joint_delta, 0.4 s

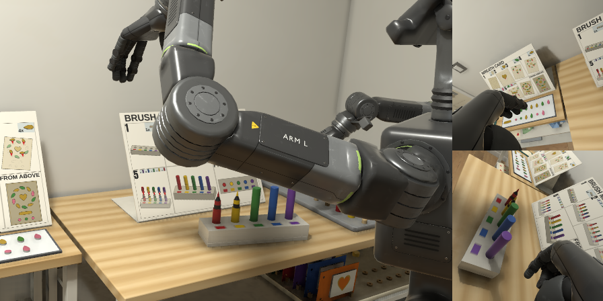R joints 103 83 -92 130 88 -56 9, 389 -259 146, 2 1 -100, 77 64 2, 21, tips 15 21 124, 15 72 125, 7 43 74, -10 40 66, -21 39 59. L joints 116 49 -61 90 -101 106 -143, 499 281 418, 0 0 -100, -100 0 0, 96, tips 15 12 123, 21 -106 124, 4 -106 125, -13 -107 122, -28 -104 102. Torso joints 236. Base. Camera -176 999 543, 55 -80 -25, -81 -58 8

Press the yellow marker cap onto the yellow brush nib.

R474649480434692484109501t500500500i500500500m500500500r500500501l500500500 L506497501496500504499500 T497 B500500500
